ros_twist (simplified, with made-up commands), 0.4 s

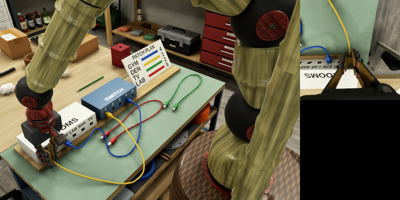R 517 257 42, 16 -1 -99, 0 100 -1, 13. Base. Camera -49 496 670, 48 -64 -60, -79 -61 0

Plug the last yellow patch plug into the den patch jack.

twist: {linear: {x: -0.001, y: 0.000, z: 0.000}, angular: {x: 0.00, y: 0.00, z: 0.00}}
gripper: {position: 0.028}
cmd_vel: {linear: {x: 0.000, y: 0.000}, angular: {z: 0.000}}
